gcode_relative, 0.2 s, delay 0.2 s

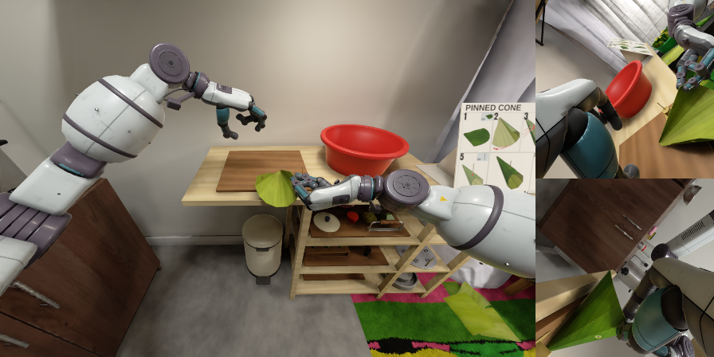R 700 -87 93, 83 56 -2, -55 80 -23, 0, tips 21 50 152, 25 65 154, 9 56 78. L 817 66 191, 31 -23 -92, -8 96 -26, 35, tips 23 -19 143, 23 -95 141, 9 -54 93. Base. Head 0 36. Camera 266 0 403, 81 0 -58, 0 -100 0

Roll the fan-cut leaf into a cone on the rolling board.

T1 G91 G1 X-5.9 Y-7.1 Z-1.0 A2.3 B0.2 C0.4 S0.0
T2 G91 G1 X2.1 Y-21.0 Z-2.2 A-0.3 B2.0 C6.0 S16.7
T2 M100 (thumb) 0.0 -6.8 -0.2
T2 M100 (index) 0.3 6.1 0.2
